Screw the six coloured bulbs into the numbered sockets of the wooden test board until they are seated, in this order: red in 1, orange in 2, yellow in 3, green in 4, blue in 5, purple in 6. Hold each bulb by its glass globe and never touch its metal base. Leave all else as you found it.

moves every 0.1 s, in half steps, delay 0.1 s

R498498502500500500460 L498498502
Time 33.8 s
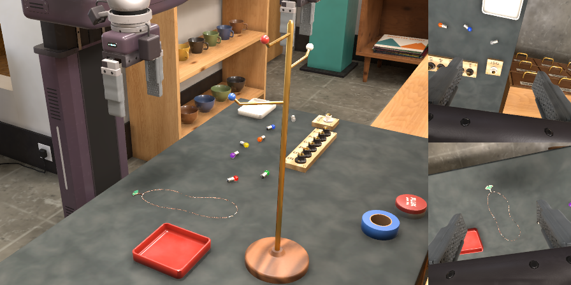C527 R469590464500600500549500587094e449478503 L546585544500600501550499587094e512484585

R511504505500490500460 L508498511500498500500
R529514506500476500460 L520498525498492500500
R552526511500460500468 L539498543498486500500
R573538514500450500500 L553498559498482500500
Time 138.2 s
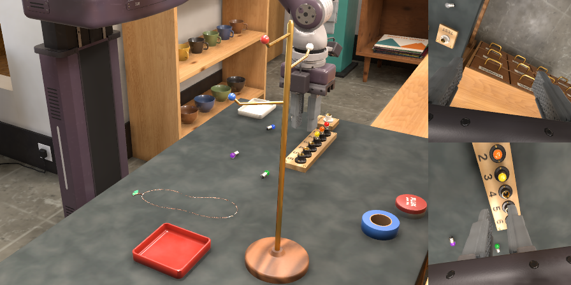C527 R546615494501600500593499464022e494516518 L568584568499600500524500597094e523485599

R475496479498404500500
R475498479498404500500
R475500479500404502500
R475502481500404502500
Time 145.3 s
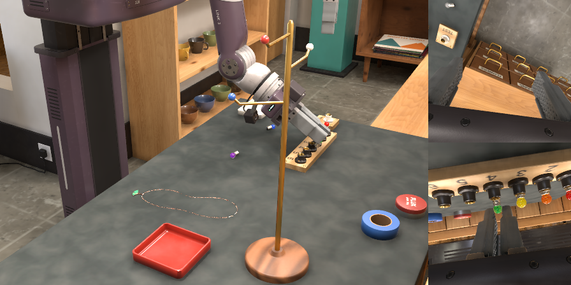C527 R558620494576556466540500591010e492522522 L568584568499600500524500597094e523484599

R494488503
R494486503
R493486505
R489490506
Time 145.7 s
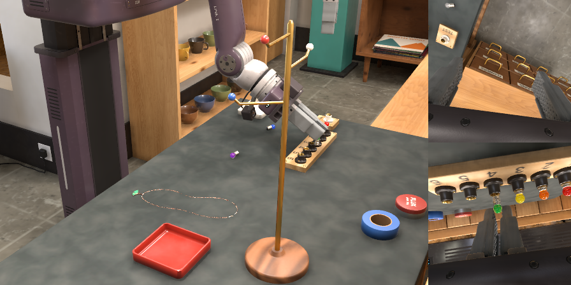C527 R556618494576556467540500591010e492520522 L568584568499600500524500597094e523484599

R487496506
R490502503
R494506503
R496508501
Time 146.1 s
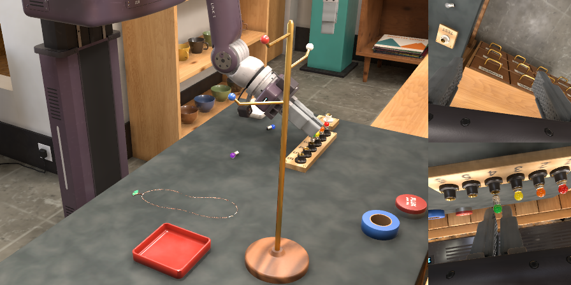C527 R554617495576556467540500591010e491519522 L568584568499600500524500597094e523484599

R498506500
hold
hold
hold
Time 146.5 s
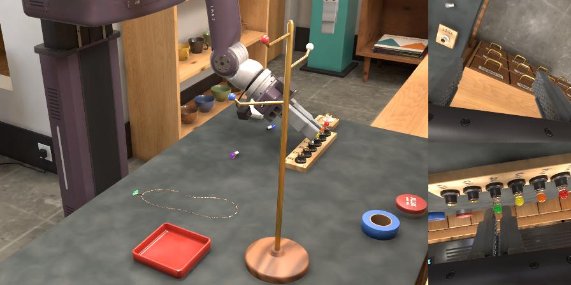C527 R554619495576556467540500592010e492520522 L568584568499600500524500597094e523485599

R498500500500500500508
hold
hold
hold
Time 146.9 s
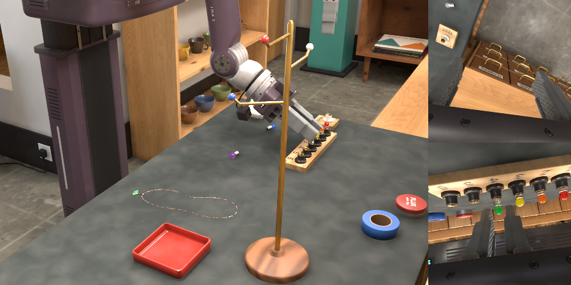C527 R554619495576556467540500592018e492520522 L568584568499600500524500597094e523485599

R498498502503500506500
R498500502509500519500
R496502503515500532500
R496500503520500544500
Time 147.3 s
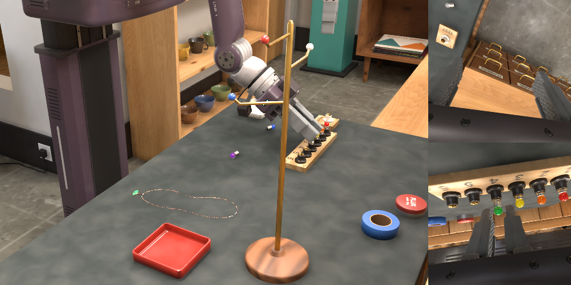C527 R554620495570564469540500592018e492518522 L568584568499600500524500597094e523484599

R494500503521500549500
R494500503521500548500
R494500503521500548500
R494502501521500549500
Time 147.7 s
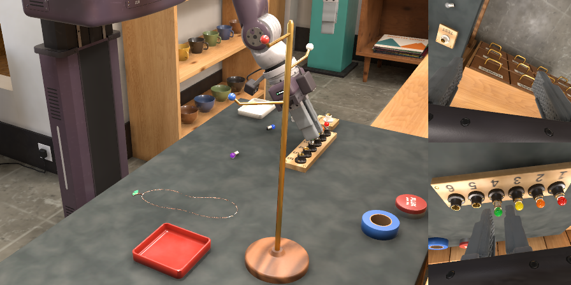C527 R553620496545587480540500591018e492511522 L568584568499600500524500597094e523484599

R494504503524500551500
R494504503524500553500
R494502503519490548497
R492502503509448531500
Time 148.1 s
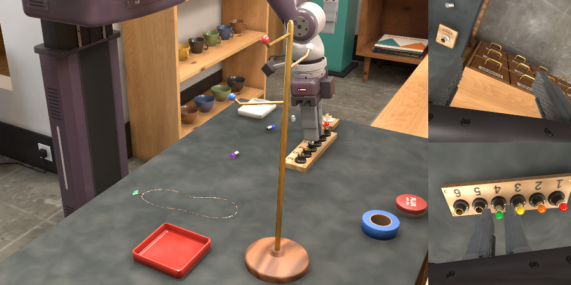C527 R553621496509599496540500592016e496519520 L568584568500600500524500597094e523484599

R494502503502412512500
R496502503500410502500
R498502502500430500500
R498500500500464500500
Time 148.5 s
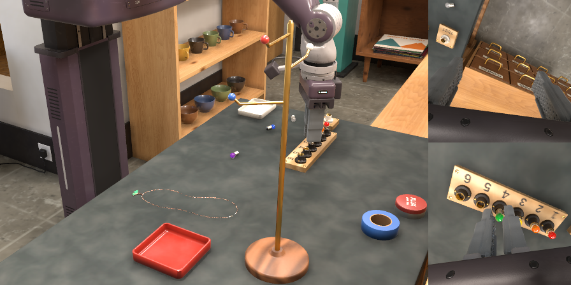C527 R552622497501600500485500599015e497527520 L568584568500600500524500597094e523484599

R498500500500488498500
hold
hold
hold
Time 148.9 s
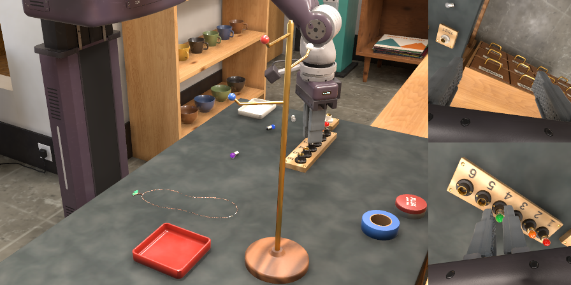C527 R552622497501600500475500597015e497527520 L568584568499600500524500597094e523484599

R498496502
R498494502500500500497
R498494500500500500496
hold
R498496500500500500497
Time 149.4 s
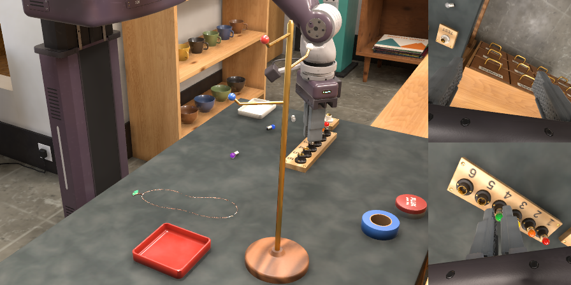C527 R552622497501600500475500597011e497527520 L568584568499600500524500597094e523484599

hold
hold
R498496502498508500500
R498496502500550500500
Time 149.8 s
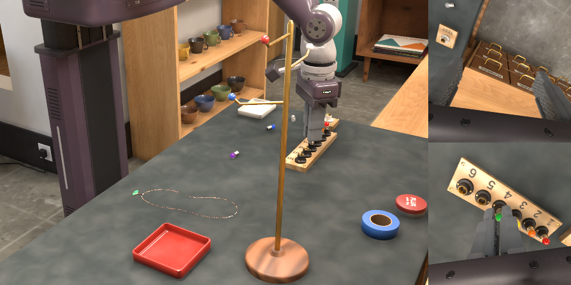C527 R552622497501600500476500597009e497527520 L568584568499600500524500597094e523484599

R498498500500594500500
R496498501500618498500
R496498503500622498500
R498498502502622500500
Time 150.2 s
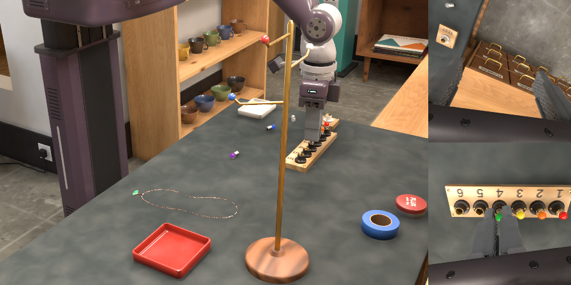C527 R552622497501600499552500585009e497527520 L568584568499600500524500597094e523484599

R498496502502622500500
R498496502502620498500
R498496502502620498500
R498496502502622498500
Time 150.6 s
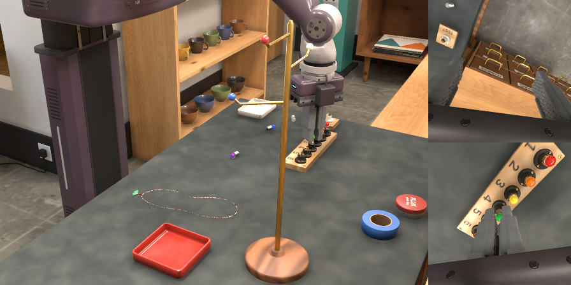C527 R552622496501600499597499524009e497527520 L568584568499600500524500597094e523484599

R498496502500622500500
R498496502500622500500
R498496502502622498500
R498496502502622498500
